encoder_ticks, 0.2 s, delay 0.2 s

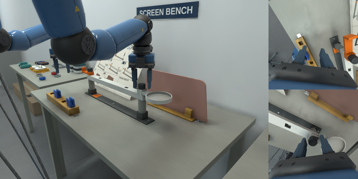R joints -7 9 94 0 -102 160, 487 -169 152, 0 0 -100, 45 -89 0, 46. L joints 18 6 96 0 -103 -150, 455 335 149, 0 0 -100, 74 -68 0, 46. Torso joints 832. Base. Camera -95 -592 387, 74 59 -33, 62 -79 -2
1973,2147,3114,2047,882,3870,46,2249,2118,3145,2049,881,338,46,832,0,0,2048

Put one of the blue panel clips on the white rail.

1958,2149,3166,2047,828,3857,46,2249,2118,3145,2049,881,338,46,832,0,0,2048
